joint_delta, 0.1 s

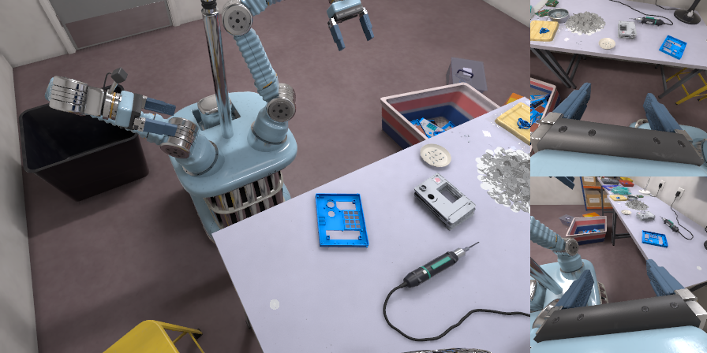R joints -50 -45 -23 107 9 78 117, 250 -228 207, 30 84 -44, 94 -20 26, 94. L joints 59 -50 -12 106 33 86 106, 173 394 203, 79 2 -61, -3 -100 -7, 94. Torso joints 230. Camera 887 -276 806, -51 25 -82, 45 90 0

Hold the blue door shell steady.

R500500499501500499499500 L500500501500500499500497
